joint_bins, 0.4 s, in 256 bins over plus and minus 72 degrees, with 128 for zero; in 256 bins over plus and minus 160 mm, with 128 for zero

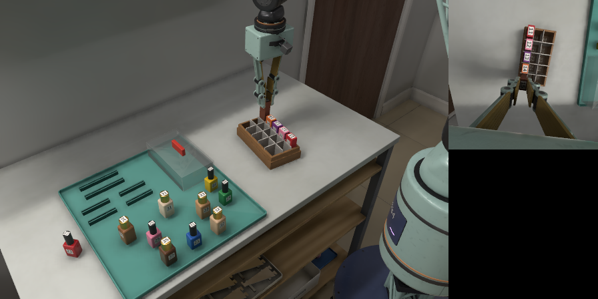R joints 27 22 125 0 33 -153, 547 -260 131, 0 0 -100, 81 59 0, 19. Torso joints 23. Base. Camera 528 831 827, 11 -76 -64, -99 -13 -2

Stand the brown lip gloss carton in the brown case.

128 131 130 128 124 128 21 128 128 128 128
